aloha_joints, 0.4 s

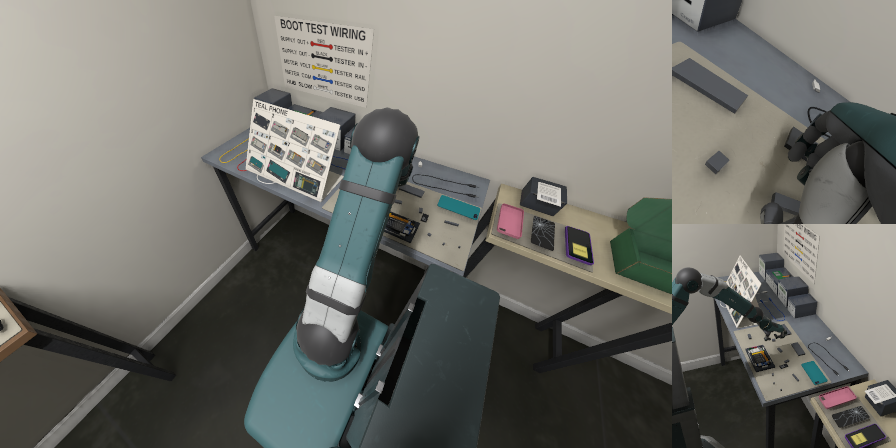R joints 84 32 104 6 14, 148 -599 907, 14 -1 -99, -8 -100 0, 29, tips 16 16 107, 16 78 108, 6 44 74. Torso joints 592. Base. Head -59 50. Camera -21 107 1540, 33 -55 -77, -86 -51 0
[1.461, 0.566, 1.815, 0.101, 0.236, 0.31, 0.016, 0.016, 0.107, 0.016, 0.078, 0.108, 0.006, 0.044, 0.074, 0.592, 0.000, 0.000, 0.000, -1.035, 0.874]

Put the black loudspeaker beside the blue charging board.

[1.464, 0.565, 1.815, 0.101, 0.235, 0.31, 0.016, 0.016, 0.107, 0.016, 0.078, 0.108, 0.006, 0.044, 0.074, 0.592, -0.038, 0.000, 0.019, -1.033, 0.875]
